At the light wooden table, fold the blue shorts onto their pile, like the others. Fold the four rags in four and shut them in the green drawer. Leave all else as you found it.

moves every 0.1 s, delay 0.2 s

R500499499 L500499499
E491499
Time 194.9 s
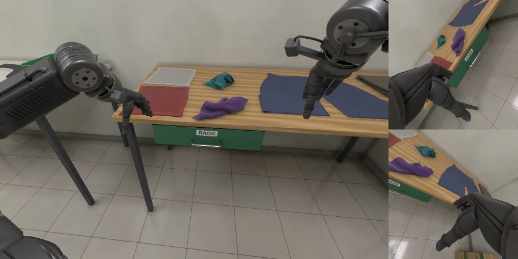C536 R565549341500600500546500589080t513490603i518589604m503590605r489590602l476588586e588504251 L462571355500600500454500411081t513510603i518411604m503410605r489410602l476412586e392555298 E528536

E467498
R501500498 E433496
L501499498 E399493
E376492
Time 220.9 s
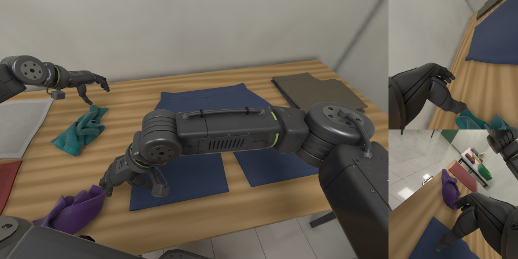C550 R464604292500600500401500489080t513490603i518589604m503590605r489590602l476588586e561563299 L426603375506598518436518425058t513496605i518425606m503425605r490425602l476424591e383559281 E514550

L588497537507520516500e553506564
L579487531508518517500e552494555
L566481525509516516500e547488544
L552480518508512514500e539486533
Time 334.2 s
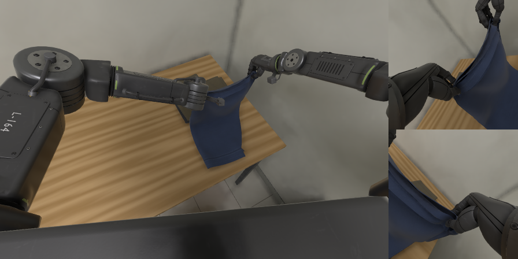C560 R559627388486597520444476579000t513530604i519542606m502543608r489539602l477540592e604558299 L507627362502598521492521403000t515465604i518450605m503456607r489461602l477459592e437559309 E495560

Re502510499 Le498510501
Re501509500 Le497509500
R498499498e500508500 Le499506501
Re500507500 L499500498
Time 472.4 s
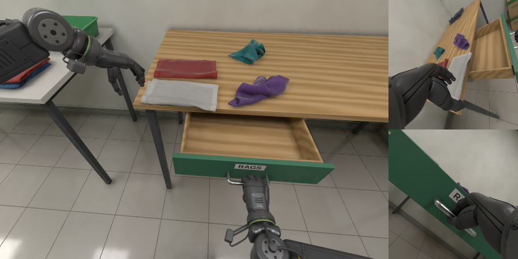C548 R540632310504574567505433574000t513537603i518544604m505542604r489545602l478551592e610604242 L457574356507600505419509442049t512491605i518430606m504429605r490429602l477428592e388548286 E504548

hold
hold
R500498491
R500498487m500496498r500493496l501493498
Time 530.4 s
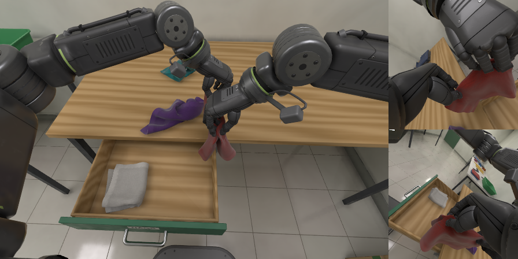C552 R515579311500600500401500511003t513531604i518549606m504546606r489541602l477540592e609542287 L516579337500600500400500497004t515474604i518457606m504458606r489461602l477460592e425547311 E502552

hold
hold
hold
L499499499
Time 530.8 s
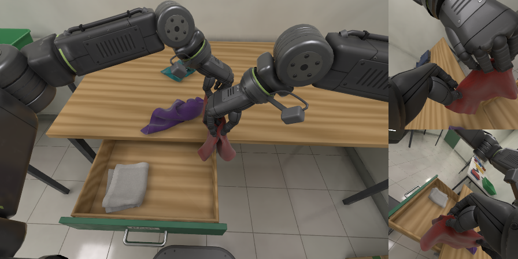C552 R515579311500600500401500511003t513531604i518549606m504546606r489541602l477540592e608542288 L516579337500600500400500497004t515474604i518457606m504458606r489461602l477460592e425547311 E502552

E506503
E519507
E527509
E524508
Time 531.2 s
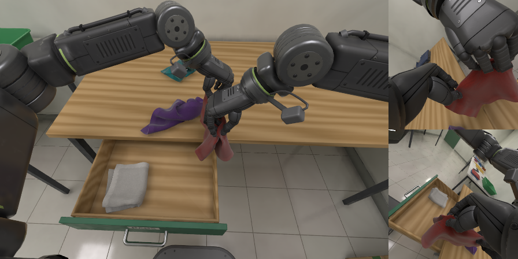C552 R516579311500600500401500512003t513531604i518549606m504546606r489541602l477540592e609542287 L517579337500600500400500498004t515474604i518457606m504458606r489461602l477460592e426547312 E503552

hold
hold
hold
hold
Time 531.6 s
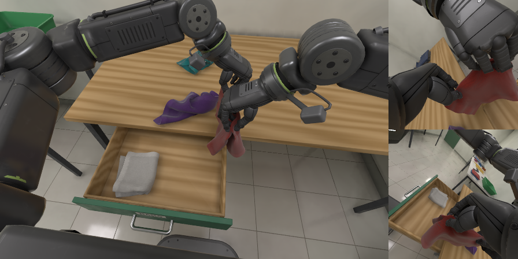C554 R523578310500600500402500521003t513531604i518549606m504546606r489541602l477540592e613541277 L527579335500600500400500507004t515474604i518457606m504458606r489461602l477460592e433546319 E508554

hold
hold
hold
R500500498 L500499499
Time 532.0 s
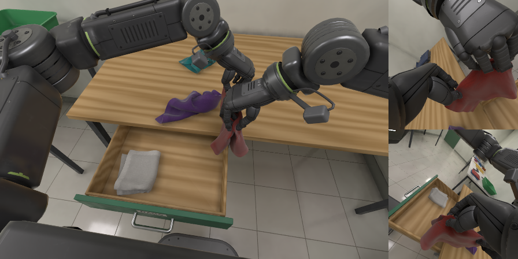C554 R524578310500600500402500521003t513531604i518549606m504546606r489541602l477540592e614541276 L527579335500600500400500507004t515474604i518457606m504458606r489461602l477460592e434546319 E508554

R505502495 L505501496
R511504492 L511504492
R517507488 L517507488
R520509486 L520509486
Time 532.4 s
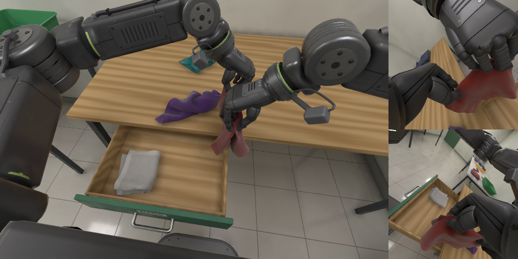C554 R525579309500600500402500521003t513531604i518549606m504546606r489541602l477540592e615542275 L528579335500600500400500507004t515474604i518457606m504458606r489461602l477460592e435546319 E508554

R521512484 L522512485
R521515483 L522514484
R520518483 L520517484
R518520483 L518519484
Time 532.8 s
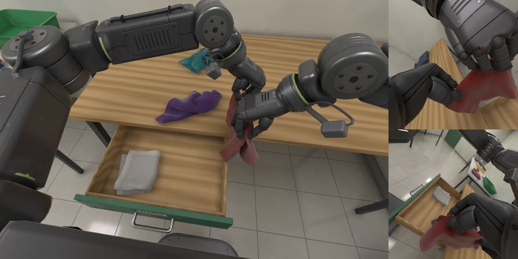C554 R531582304500600500402500521003t513531604i518549606m504546606r489541602l477540592e621545266 L535583330500600500400500507004t515474604i518457606m504458606r489461602l477460592e440548320 E508554

R514522483 L514522484
R510525483 L510525484e508508501
R506529484e507509486 L506528485
R504532484 L504531485
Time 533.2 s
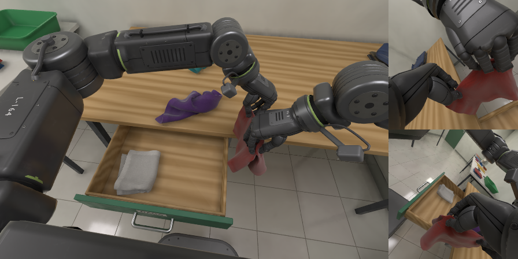C554 R538590299500600500402500521003t513531604i518549606m504546606r489541602l477540592e625549258 L541590325500600500400500507004t515474604i518457606m504458606r489461602l477460592e445551321 E508554

R503534485 L503534486
R503535487 L502535488
R501534490 L501534491
R500532492 L500532493
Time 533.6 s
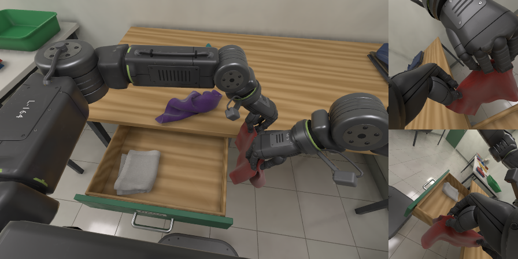C554 R540601294500600500402500521003t513531604i518549606m504546606r489541602l477540592e627553254 L543601320500600500400500507004t515474604i518457606m504458606r489461602l477460592e446555321 E508554

R498529495 L499529495
R498526496 L497526497
R497523498 L497522499
R497519498 L496518500
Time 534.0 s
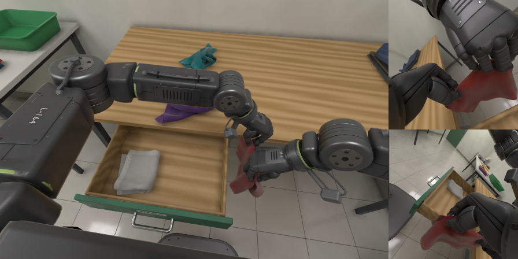C554 R540612292500600500402500521003t513531604i518549606m504546606r489540602l477540592e626557253 L544612317500600500400500507004t515474604i518457606m504458606r489461602l477460592e447561320 E508554

R497512499 L497512500
hold
hold
hold
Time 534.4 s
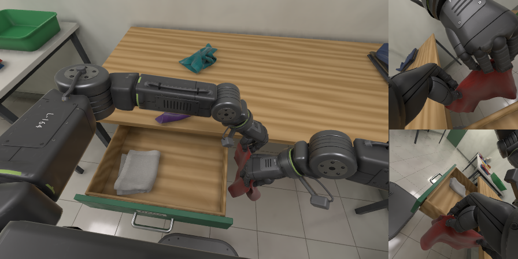C554 R539618291500600500402500521003t513531604i518549606m504546606r489540602l477540592e626560254 L543618317500600500400500507004t515474604i518457606m504458606r489461602l477460592e446564320 E508554

hold
hold
hold
hold
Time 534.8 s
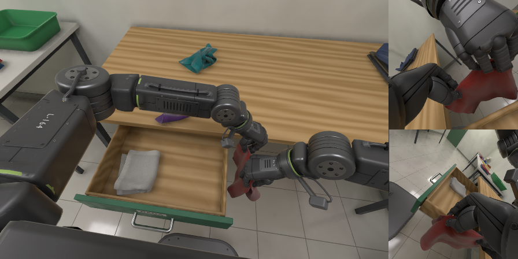C554 R539618292500600500402500521003t513531604i518549606m504546606r489540602l477540592e626560254 L543619317500600500400500507004t515474604i518457606m504458606r489461602l477460592e446564320 E508554

hold
hold
hold
hold
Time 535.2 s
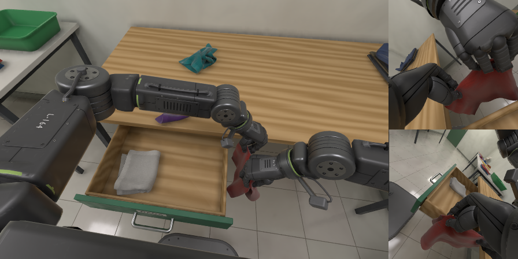C554 R539618292500600500402500521003t513531604i518549606m504546606r489540602l477540592e626560254 L543619317500600500400500507004t515474604i518457606m504458606r489461602l477460592e446564320 E508554

hold
hold
hold
hold
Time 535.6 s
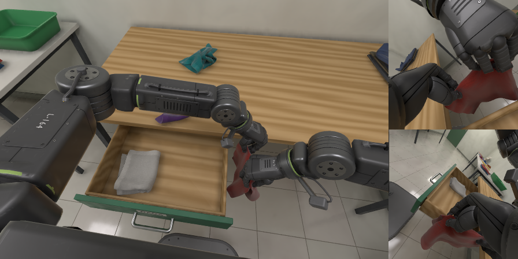C554 R539618292500600500402500521003t513531604i518549606m504546606r489540602l477540592e626560254 L543619317500600500400500507004t515474604i518457606m504458606r489461602l477460592e446564320 E508554

hold
hold
hold
hold
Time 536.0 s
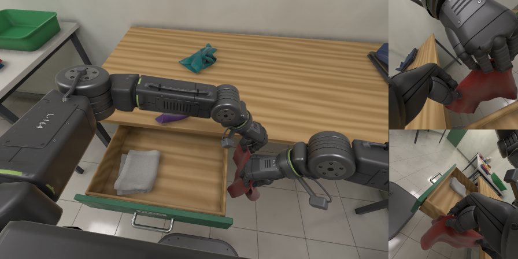C554 R539618292500600500402500521003t513531604i518549606m504546606r489540602l477540592e626560254 L543619317500600500400500507004t515474604i518457606m504458606r489461602l477460592e446564320 E508554

hold
hold
hold
hold
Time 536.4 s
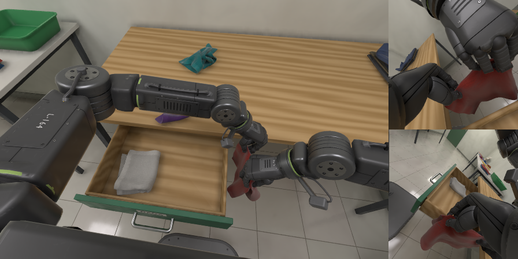C554 R539618292500600500402500521003t513531604i518549606m504546606r489540602l477540592e626560254 L543619317500600500400500507004t515474604i518457606m504458606r489461602l477460592e446564320 E508554

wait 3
R495501500 L495500501
R491503500 L490502501
R487505501 L486504502
R484505501 L484505502
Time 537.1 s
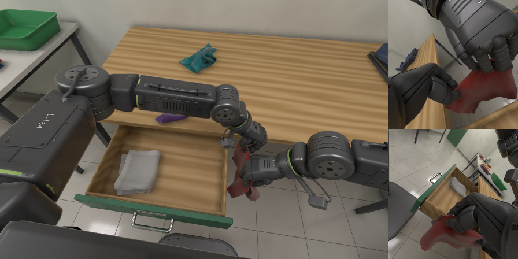C554 R538619292500600500402500521003t513531604i518549606m504546606r489540602l477540592e625560255 L542619317500600500400500507004t515474604i518457606m504458606r489461602l477460592e445565320 E508554

R483506502 L482506503
R481506502e490505521 L481506503e484500498
R480507502 L479507503e483499498
R478508502 L478507503
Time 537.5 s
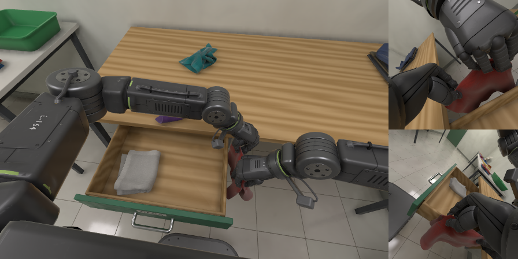C554 R533621293500600500402500521003t513531604i518549606m504546606r489540602l477540592e623562261 L536621318500600500400500507004t515474604i518457606m504458606r489461602l477460592e440566319 E508554

R477509502 L476509503
R476509502 L475509503
R475509502 L474510503
R475509502 L474510503
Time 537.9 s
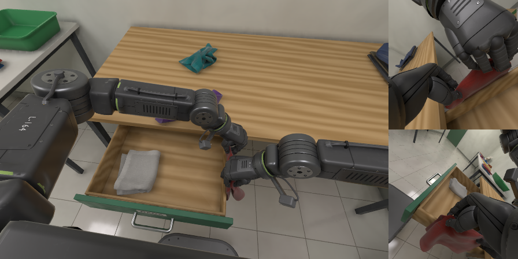C554 R526624294500600500402500521003t513531604i518549606m504546606r489540602l477540592e618566269 L529624319500600500400500507004t515474604i518457606m504458606r489461602l477460592e433566318 E508554

R474510502 L473510504
R473511503 L472511504
R473511503 L472512504
R473512503 L473513504
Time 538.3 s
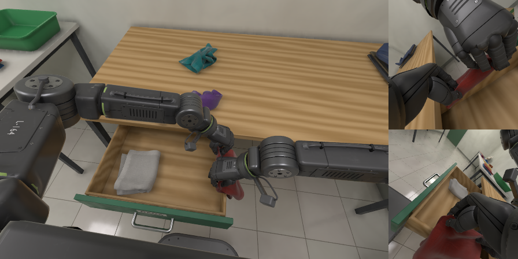C554 R517628295500600500402500521003t513531604i519549606m504546606r489540602l477540592e612571276 L520628320500600500400500507003t515474604i518457606m504458606r489461602l477460592e425567315 E508554

R474513502 L473514504
R474514502 L473515503
R475515502 L474516504
R476515502e477513513 L475517504
